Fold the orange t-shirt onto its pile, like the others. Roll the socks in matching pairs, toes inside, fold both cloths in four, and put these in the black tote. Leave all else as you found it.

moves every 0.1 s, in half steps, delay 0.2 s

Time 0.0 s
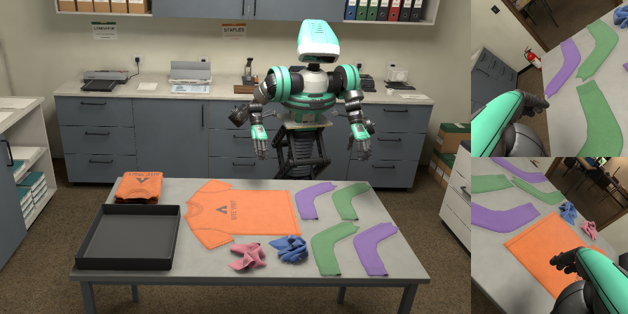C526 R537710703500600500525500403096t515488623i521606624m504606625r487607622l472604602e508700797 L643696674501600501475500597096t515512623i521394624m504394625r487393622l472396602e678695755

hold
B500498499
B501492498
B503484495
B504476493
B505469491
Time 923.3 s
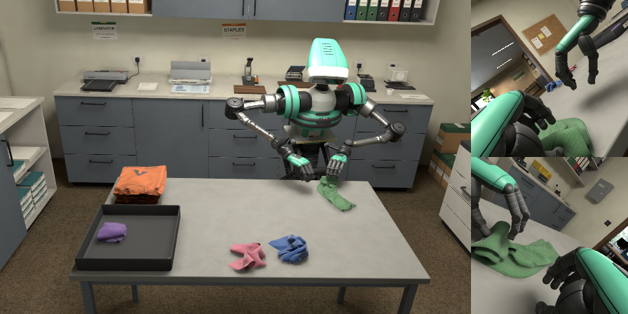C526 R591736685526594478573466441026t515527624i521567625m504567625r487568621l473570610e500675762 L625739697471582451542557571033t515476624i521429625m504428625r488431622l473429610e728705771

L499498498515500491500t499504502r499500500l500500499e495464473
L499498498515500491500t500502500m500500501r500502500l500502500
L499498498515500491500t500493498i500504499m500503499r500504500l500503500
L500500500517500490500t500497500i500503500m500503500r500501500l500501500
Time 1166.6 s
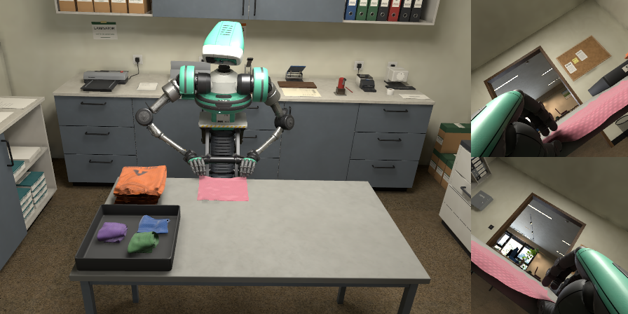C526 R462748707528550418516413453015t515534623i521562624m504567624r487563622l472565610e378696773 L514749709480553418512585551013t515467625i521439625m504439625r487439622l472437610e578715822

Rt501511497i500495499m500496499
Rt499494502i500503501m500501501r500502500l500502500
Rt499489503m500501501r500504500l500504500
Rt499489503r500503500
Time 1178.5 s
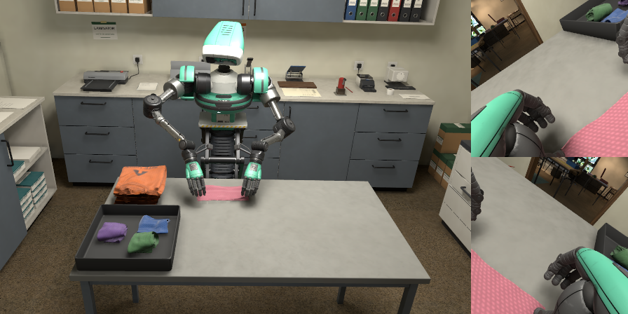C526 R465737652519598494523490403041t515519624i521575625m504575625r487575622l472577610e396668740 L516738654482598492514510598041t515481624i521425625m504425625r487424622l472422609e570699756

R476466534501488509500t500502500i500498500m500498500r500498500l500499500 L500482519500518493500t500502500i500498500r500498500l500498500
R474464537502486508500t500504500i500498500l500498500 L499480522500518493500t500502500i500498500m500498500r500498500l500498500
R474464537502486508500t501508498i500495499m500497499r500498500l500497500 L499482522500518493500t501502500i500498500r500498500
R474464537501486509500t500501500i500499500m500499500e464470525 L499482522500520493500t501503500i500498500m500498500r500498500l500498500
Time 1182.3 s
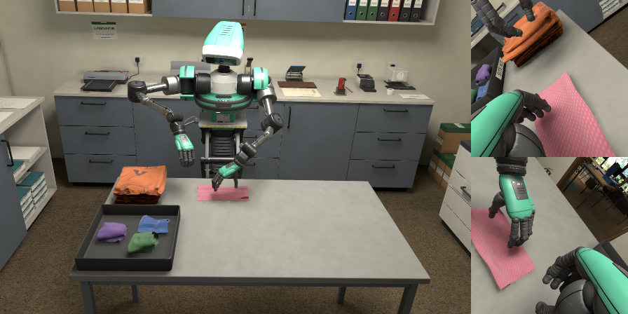C526 R447714676500600500551500414026t515527624i521567625m504568625r487568622l473570610e374654755 L493741666501600500599499514085t515503624i522403625m504404625r488402622l472402606e550688742

L492518498
L494518499500504500500
L496516500500506500500
L497514499
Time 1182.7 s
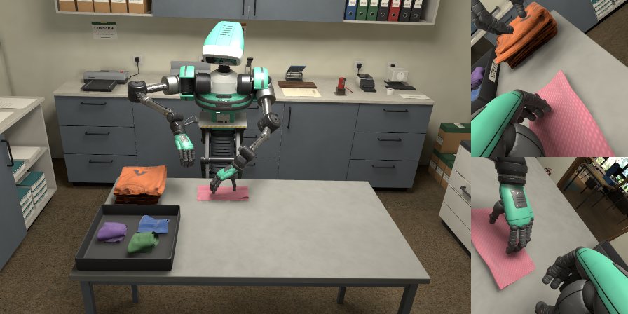C526 R447714676500600500551500414026t515527624i521567625m504568625r487568622l473570610e374654755 L491745666501600501599499510085t515503625i522403625m504404625r488402622l472402606e546687741

L498512501499502498500
L500508500499502498500
hold
L501504502500500500500
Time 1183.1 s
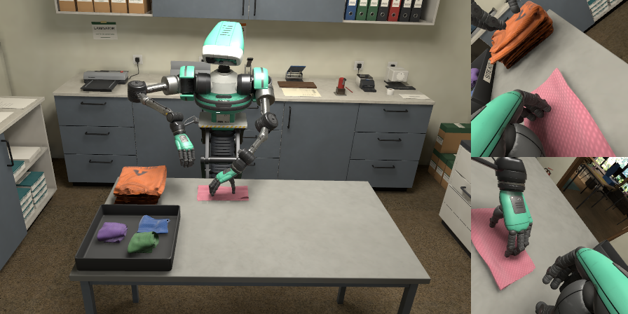C526 R447714676500600500551500414026t515527624i521567625m504568625r487568622l473570610e374654755 L491748666501600500600499507085t515503625i522403625m504403625r488402622l472402606e543687741

Lm500499500
hold
L504502500502496499500m501499500
L509502499502490499500
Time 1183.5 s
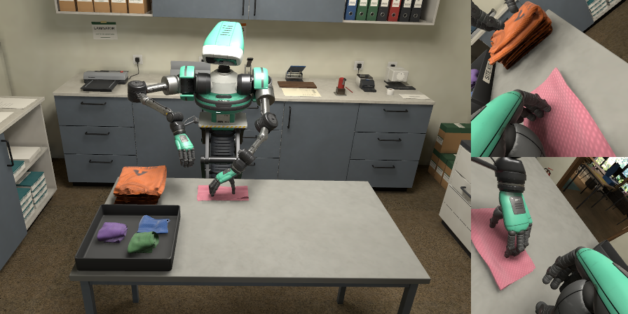C526 R447714676500600500551500414026t515527624i521567625m504568625r487568622l473570610e374654755 L491748666500600500600500507085t515503624i521403625m504404625r488402622l472402606e543687741

L515504502500484500500
L524502504500478500500m500500501e547518516
L528502504502472499500
L531502505502470499500m500501501
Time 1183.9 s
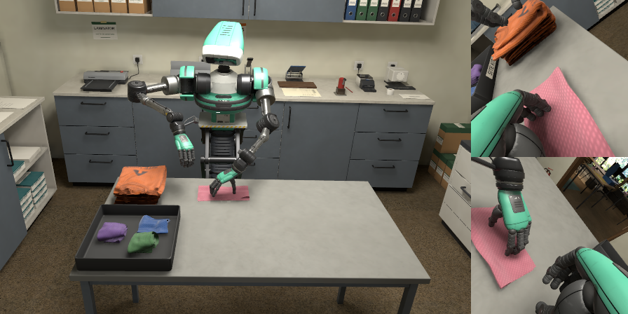C526 R447714676500600500551500414026t515527624i521567625m504568625r487568622l473570610e374654755 L493748666500600500599500515086t515503625i522403625m505402625r488402622l472402606e550690743

L530504507500472500500
L532504506500472500500t500499500m499500500r500502500
L533504508502472499500t500495501i499503501m499502500r500505500l500503502
L533502508502472499500t501491501i499505501
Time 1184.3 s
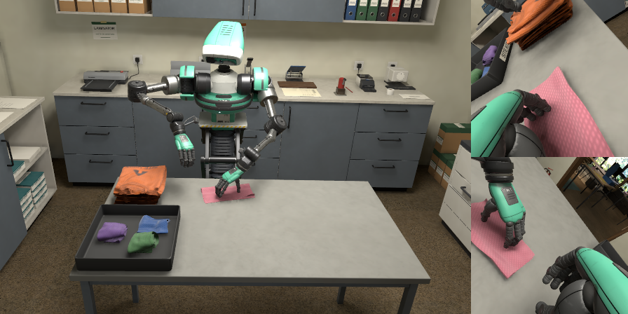C526 R447714676500600500551500414026t515527624i521567625m504568625r487568622l473570610e374654755 L498748667500600500594500533087t515503625i521403625m505401625r488402622l472402606e557693746

L533502508502470499500m500503500
L534504510502470499500
L534504510500472500500t500499500m500502500r500501500l499500500
L534504510500472500500t500502499r500502500
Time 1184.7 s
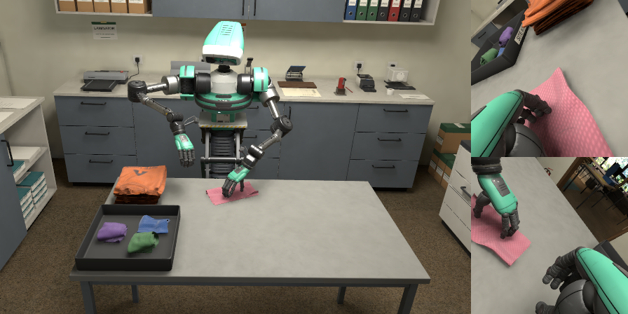C526 R447714676500600500551500414026t515527624i521567625m504568625r487568622l473570610e374654755 L504748668500600500586499552076t515495625i521406626m504402625r488407622l473407608e566695751

L532504511500472500500t500503499i500500499
L532504511500472500500t500504499r500502500l500499500
L532504511501470502500t500502500i500501499m500502500r500502500l500501500
L532504511503470501500m500503500r500503500
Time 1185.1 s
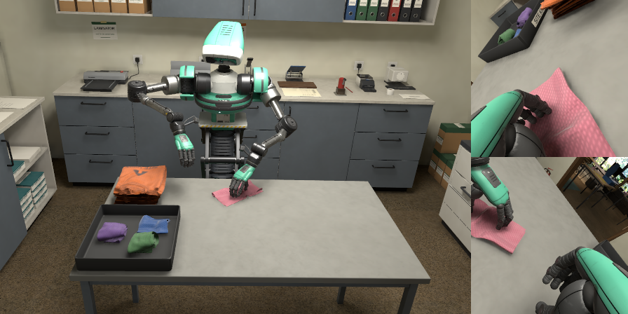C526 R447714676500600500551500414026t515527624i521567625m504568625r487568622l473570610e374654755 L511748670501600500573499568075t515495625i521407626m504403625r488409622l472409609e573697757

L531504512502472499500
L532504513502472499500e524500520
L532504513500472500500
L532504513500472500500
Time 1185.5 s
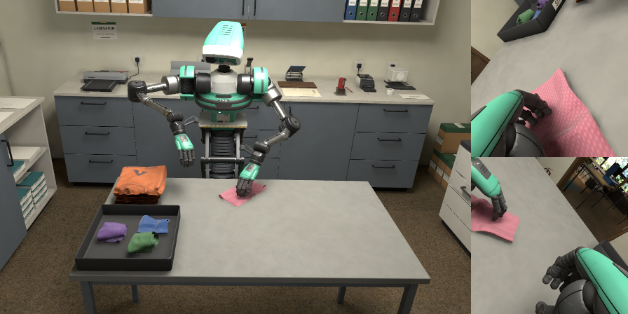C526 R447714676500600500551500414026t515527624i521567625m504568625r487568622l473570610e374654755 L518748672500600500555500583075t515497625i521408625m504405625r488412622l472410609e579698762

L533504515502470499500
L531504516502470499500
L531504516502472499500
L531504516502472499500
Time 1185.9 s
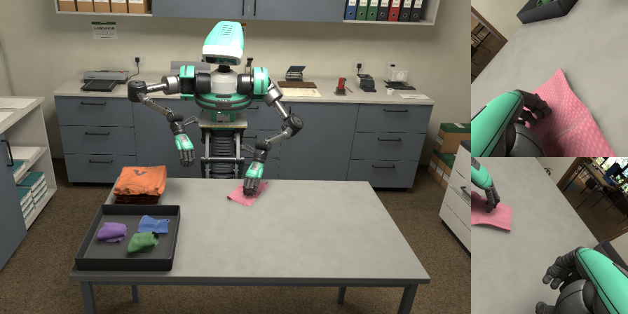C526 R447714676500600500551500414026t515527624i521567625m504568625r487568622l473570610e374654755 L525748675500600500536500593075t515497625i521408625m504406625r488412622l472410609e583699767

L532504518500472500500
L530504519500472500500
L530504519503470501500
L531504521503470501500
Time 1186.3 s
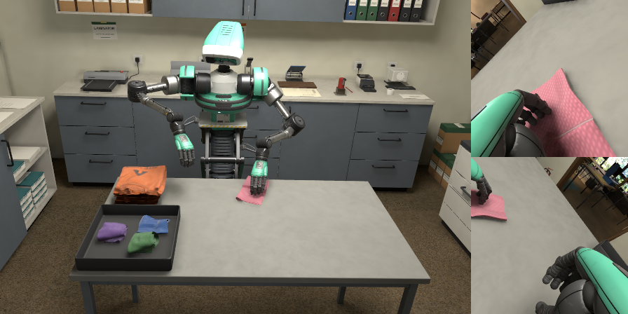C526 R447714676500600500551500414026t515527624i521567625m504568625r487568622l473570610e374654755 L530748678500600500519500598075t515497625i521408625m504406625r488412622l472410609e585700770

L528504518502474499500
L520504514502482499500
L514504508502488499500
L508504505
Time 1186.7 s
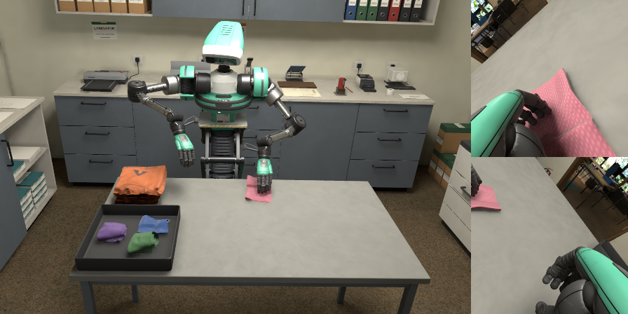C526 R447714676500600500551500414026t515527624i521567625m504568625r487568622l473570610e374654755 L537748682500600500497500600075t515497625i521408625m504406625r488412622l472410609e588701775

hold
hold
L501494502
L502486503t500502499i500499500r500499500l500499500
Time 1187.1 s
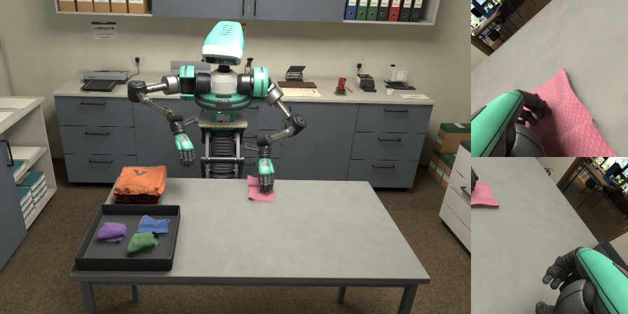C526 R447714676500600500551500414026t515527624i521567625m504568625r487568622l473570610e374654755 L538748682500600500494500600075t515497625i521408625m504406625r488412622l472410609e588701775

L501476502t500504499i500497500m500499500r500495500l500497499
L500472504t500503500i500499500m500501500l500497499
L499476510496500500500r500496500l500496499
L499484517490500499500t500497500i500503500m500503500r500501500l501500500e518490515
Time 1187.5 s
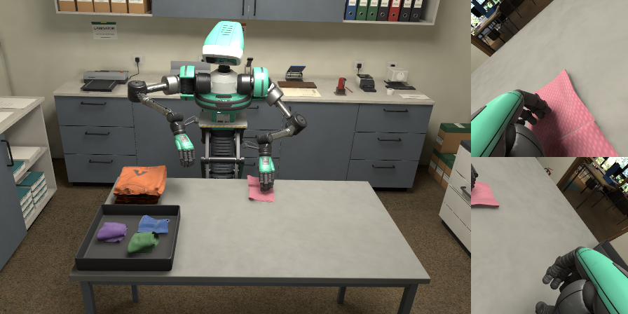C526 R447714676500600500551500414026t515527624i521567625m504568625r487568622l473570610e374654755 L538744683500600501493499600078t515499624i521406625m504406625r488409622l472408608e588700775

L498490532488502500500t500495500i500502500m500501500l500502501
L498494543487502498500t500488500i500505500m500502500r500505500l500504501
L496494559487500498500t500497500m500505500l500502501
L495494571486500499500t500494500i500504500m500503500r500506500l500504501
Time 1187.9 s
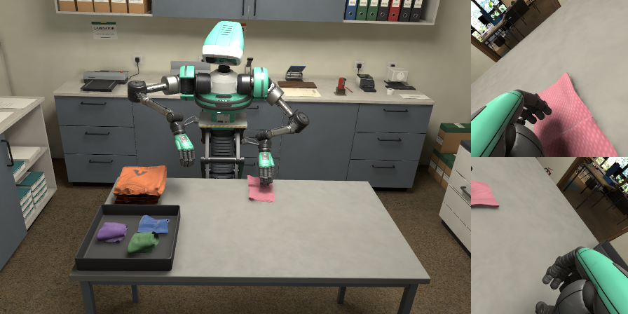C526 R447714676500600500551500414026t515527624i521567625m504568625r487568622l473570610e374654755 L538741688500600494494506600073t515496624i521409625m504408625r488409622l473408608e592699778

L495496583487502501500t501485499i500509500m500506500
L495500588488502500500t500497500i500505500m500504500l500504500
L497500575492500498500m500505500r500502500
L497500553494500499500
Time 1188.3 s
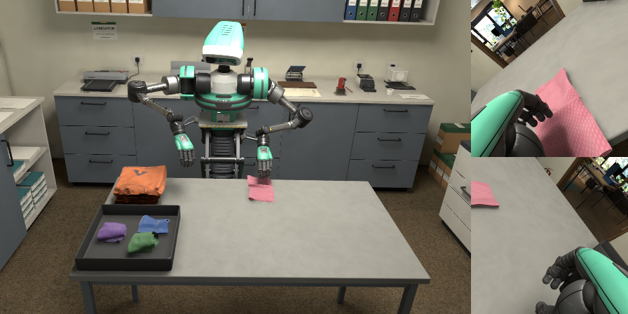C526 R447714676500600500551500414026t515527624i521567625m504568625r487568622l473570610e374654755 L537740706501598482495518598052t516483624i521418625m504414625r488415622l473414610e601694794

L498500527t500503500
hold
Lt500501500
hold
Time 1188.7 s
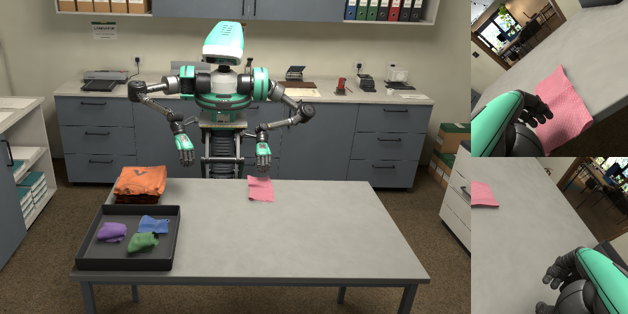C526 R447714676500600500551500414026t515527624i521567625m504568625r487568622l473570610e374654755 L536740713501598479495521598057t515489624i521418625m504417625r488416622l473415609e603692798

hold
hold
L501504494507500500500t500498500i500501500r500503500l500502500
L502506487514500501500t500492500i500504500m500502500r500505500l500504500
L501506483520500502500t500496500m500504500
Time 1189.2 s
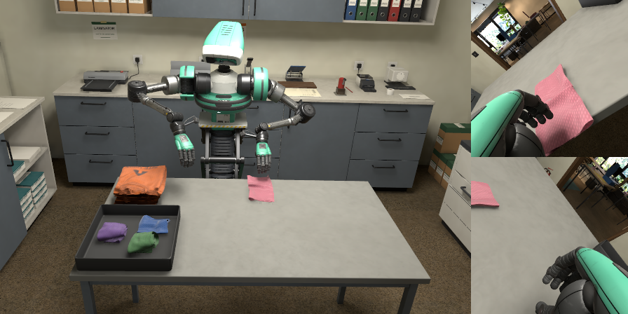C526 R447714676500600500551500414026t515527624i521567625m504568625r487568622l473570610e374654755 L536740713501598480495520598057t515489624i521418625m504417625r488416622l473415609e603692798

L501506483522500501500t500492499i500505500m500503500r500504500l500504500
L501506483524500501500t500499500i500502500
L500508484524500501500t500501500m500502500r500503500l500503500
L501506483524500501500t500495500i500504500m500503500e484506463
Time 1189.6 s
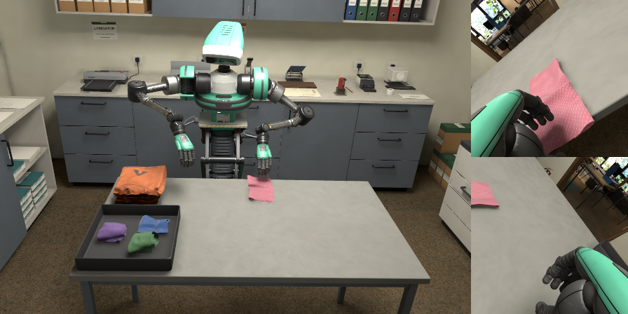C526 R447714676500600500551500414026t515527624i521567625m504568625r487568622l473570610e374654755 L537742710500600495495505600046t515482624i521422625m504420625r488422622l473420609e600694791

L502508485526500500500t500499500i500502500m500502500r500502500l500502500
L502510487522500501500t500498500
L498512492518502503500t500493499i500504500m500503500r500501500
L500512496517502501500t500501500i501500500m499500500l500501500
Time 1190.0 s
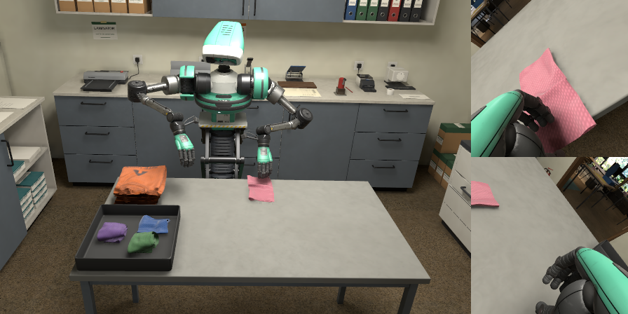C526 R447714676500600500551500414026t515527624i521567625m504568625r487568622l473570610e374654755 L537743707500599512495488599041t515480624i521425625m504423625r488424622l473422609e598696785

L501512497516500500500t500496500i500502500m500501500
L500508504t500504500i500499500m500502500
L500504512503500501500t500502500
L500504519
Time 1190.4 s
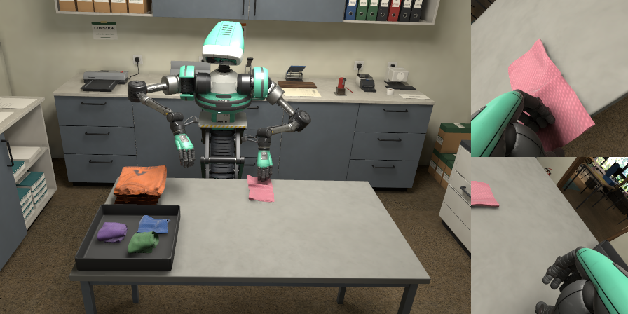C526 R447714676500600500551500414026t515527624i521567625m504568625r487568622l473570610e374654755 L537746706499597525496475597038t515478624i521427625m504424625r488425622l473423609e594697781

L500504519
Li500498500
hold
Li501498501
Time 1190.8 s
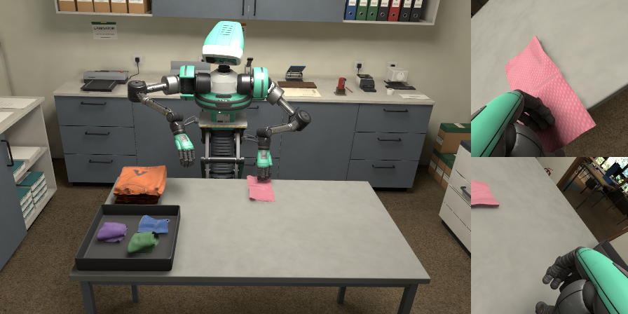C526 R447714676500600500551500414026t515527624i521567625m504568625r487568622l473570610e374654755 L536746709499597526496474597038t515480624i521427625m504426625r488425622l473423609e595697782

hold
Lm500500501
hold
L500504504t500502500i500496500m500499500l500499500
L500502507494500499500m500499500
L499500510486500499500t500503500i500494500m500497500r500498500l500498500
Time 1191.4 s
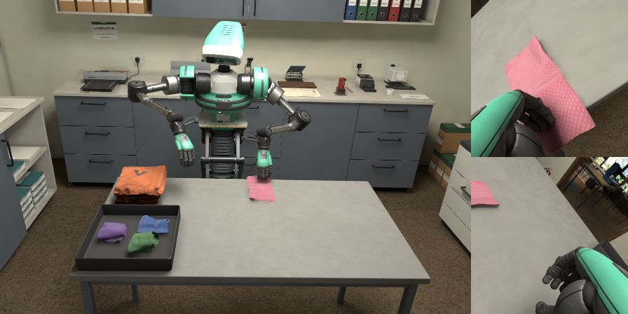C526 R447714676500600500551500414026t515527624i521567625m504568625r487568622l473570610e374654755 L537746709499597526496474597038t515480624i521427626m504426626r488425622l473423609e595697783

L498498513477500497500i500494500l500498500
L498496515471498499500t500503500i500494500m500497500r500497500l500497500
L497494518468498498500i500499500
L496496517467500499500t500503500i499500500m500497500r500497500l500497500
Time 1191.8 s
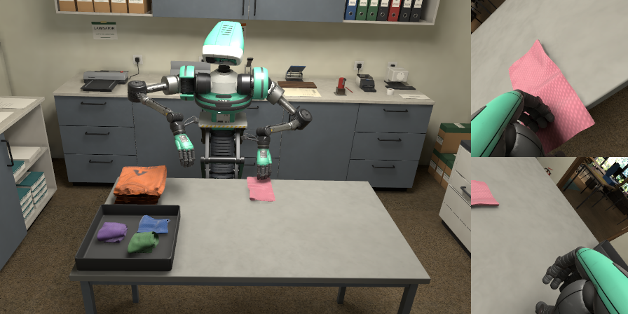C526 R447714676500600500551500414026t515527624i521567625m504568625r487568622l473570610e374654755 L536746711500599514495486599046t515483624i521421625m504423626r488423622l472421609e599696789

L497498514468500498500i500501500
L498500513468500498500t500503500i500499500m500498500r500497500l500498500
L500502512468500498500
L499504510468500498500m500498500l500498500
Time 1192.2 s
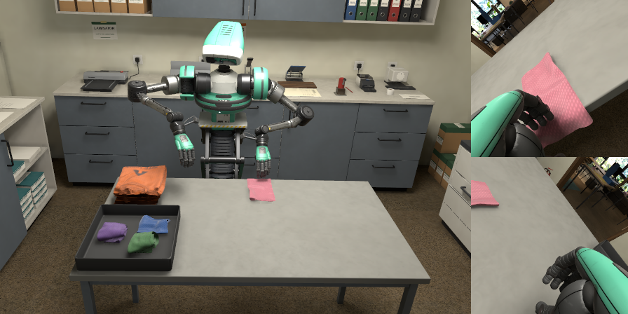C526 R447714676500600500551500414026t515527624i521567625m504568625r487568622l473570610e374654755 L536745713500600493495507600050t515485624i521420625m504421626r488421622l472418609e601694795

L501506509468500498500m500499500e503500528
L501508509468500498500t500501500i500499500m500499500r500499500e501502528
L500512507466500498500e496508528
L500512507466498498500t500502500i500499500m500499500r500498500l500499500
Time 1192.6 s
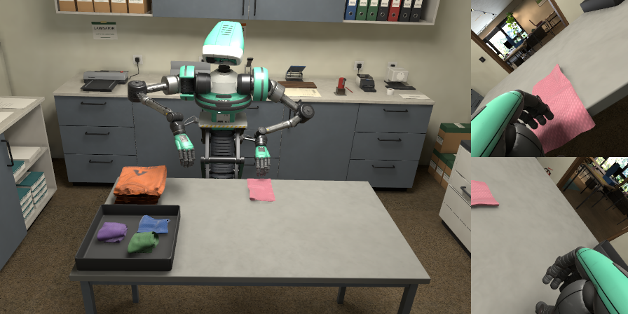C526 R447714676500600500551500414026t515527624i521567625m504568625r487568622l473570610e374654755 L536746714502594467496533594053t515487624i521419625m504419626r488419622l472416609e603693803

L500514507468500498500i500499500
L500514504468500498500m500499500
L500512504467500497500
L500510504467500497500
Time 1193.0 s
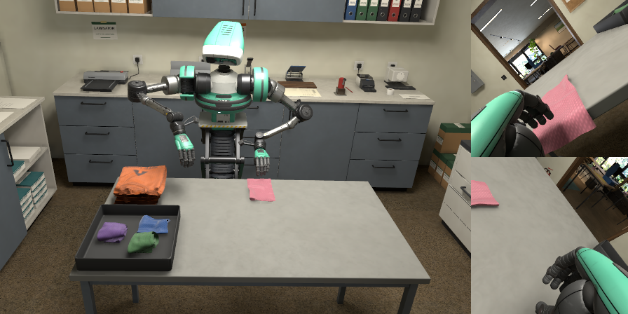C526 R447714676500600500551500414026t515527624i521567625m504568625r487568622l473570610e374654755 L536748715502585447496553585056t515489624i521418625m504418625r488417622l472415609e601696808

L501510502467500499500
L501510497467500499500t500499500i500501500m500501500r500501500l500501500
L500510496468498498500
L500508493468498498500t500497500i500502500m500502500r500503500l500502500
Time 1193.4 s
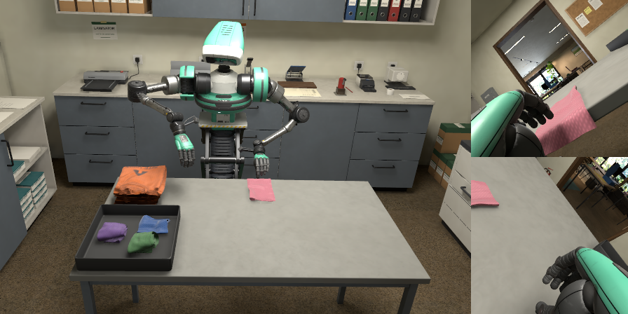C526 R447714676500600500551500414026t515527624i521567625m504568625r487568622l473570610e374654755 L536750715503570429497572570057t515489624i521418625m504418625r488417622l472415609e598700812

L501506490468500498500t501495500i500502500
L502504487470500497500t500498500i500502500m500502500l500502500
L501502483472500496500t500497500i500502500r500504500l500504500
L500498481476500499500t501488499i500507499m500504499r500506500l500506500
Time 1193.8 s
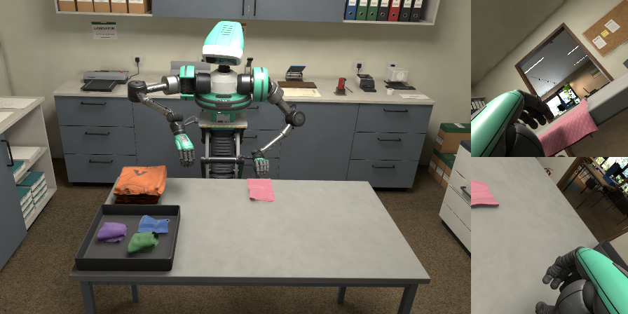C526 R447714676500600500551500414026t515527624i521567625m504568625r487568622l473570610e374654755 L536751713504549413497587549051t515486624i521420625m504419626r488419622l472417609e591708811

L499494487488500500500t500496500i500505500m500505500r500504500l500504500
L501492494503500501500t500497500i500505500m500505500r500505500l500505500
L502492499512500500500t499498500i500504500m500505500r500505500l500505500
L500492500514500501500t500498500i500504500m500505500r500505500l500505500
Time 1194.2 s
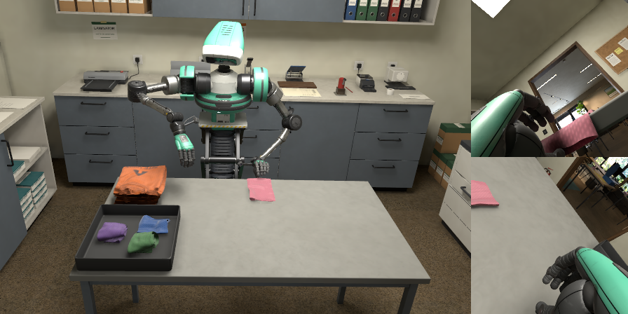C526 R447714676500600500551500414026t515527624i521567625m504568625r487568622l473570610e374654755 L536751710504536407498593536039t516478624i521425625m504423625r488424622l472422609e588711809

L500492500515500502500t500497500i500504500m500505500r500506500l500505500
L500494500514500501500t500495500i500506500m500507500r500506500l500505500
L500494500513500499500t500491500i500504500m500505500r500506500l500505500
L500496500512500500500t500491500i500504500m500505500r500506500l500505500
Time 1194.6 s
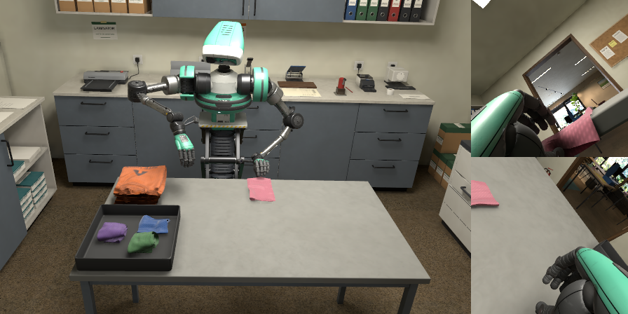C526 R447714676500600500551500414026t515527624i521567625m504568625r487568622l473570610e374654755 L536749710504546412497589546032t515477624i521430625m504430625r488431622l472429609e591708811

L498498501507500500500t500497500i500504500m500505500l500505500
L499498503503500501500t500498500i500504500m500505500
L501500502503500501500t500498500i500504500
Lt501493498i500503499m500501499r500503500l500504500
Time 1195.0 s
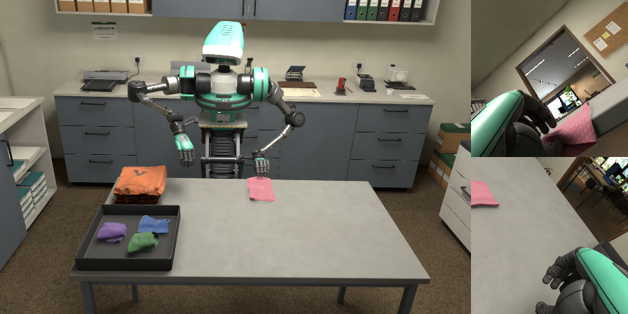C526 R447714676500600500551500414026t515527624i521567625m504568625r487568622l473570610e374654755 L536749710504552415498585552017t515469624i521436625m504437625r488438622l472435609e592706811

Lt502482494i500508497m500504498r500504500l500504500
Lt502479492i500510496m500506497r500504500l501504500
Lt501486495i500507498m500504499
Lt500493498i499505499
